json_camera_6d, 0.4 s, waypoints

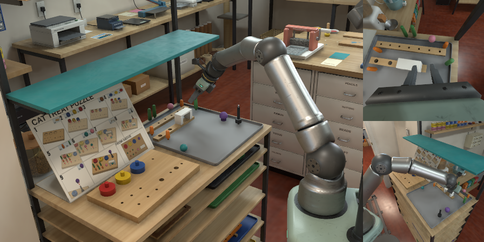R 51 -98 1829, -49 65 58, 41 -41 82, 34. Base. Camera 832, -5 -89 -44
{"arm": {"position": [0.051, -0.098, 1.829], "rotation": [-0.769, -0.636, 0.063, 0.407, -0.412, 0.815], "gripper": 0.034}, "base": [0.000, 0.000, 0.000]}

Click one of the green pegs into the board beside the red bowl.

{"arm": {"position": [0.087, -0.114, 1.915], "rotation": [-0.741, -0.671, -0.007, 0.384, -0.432, 0.816], "gripper": 0.034}, "base": [0.000, 0.000, 0.000]}
